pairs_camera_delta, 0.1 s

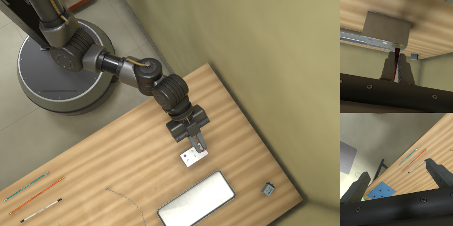R -498 69 591, 0 17 99, 100 -1 0, 110. L 92 102 855, 43 76 49, 84 -53 9, 9. Camera 1732, 0 -17 -99

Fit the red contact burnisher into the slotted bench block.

R: position x=+0 y=+0 z=+0 | L: position x=+0 y=+0 z=+1 rotation rx=+0.5 ry=-0.5 rz=+0.1 grip=+21
